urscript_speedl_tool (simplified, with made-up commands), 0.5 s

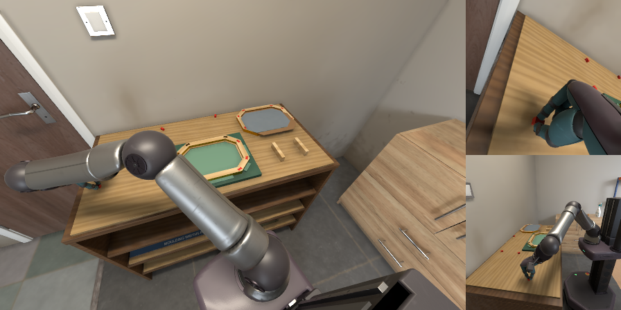R -513 560 369, 0 100 0, 2 0 100, 0, tips 15 37 124, 16 54 126, 6 44 69, -10 40 61, -21 40 55. Base. Camera 603, 0 73 68, 100 0 0

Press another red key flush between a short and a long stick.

speedl(in_tool([-0.149, 0.106, -0.078, 0.00, 0.00, -0.34]), a=5)
rq_move(254)
set_thumb([0.000, 0.000, 0.000])
set_index([0.000, 0.000, 0.000])
set_middle([0.000, 0.000, -0.006])
set_ring([0.000, 0.002, -0.008])
set_little([-0.002, 0.001, -0.007])
set_base([0.000, 0.000, 0.000])
